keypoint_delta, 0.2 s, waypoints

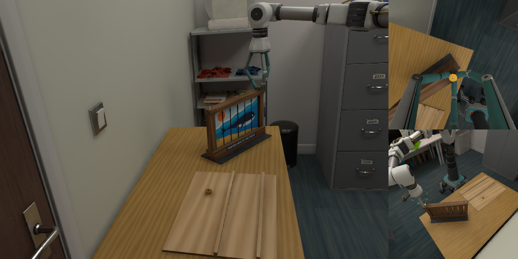R 245 375 1311, -1 100 0, 93 0 -37, 15, tips 0 -15 199, 13 6 199, -10 9 198. Base. Camera 595, -3 38 92, 100 8 0

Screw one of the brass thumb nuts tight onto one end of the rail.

R500500501514500494486499505t500517494i477494492m511479493
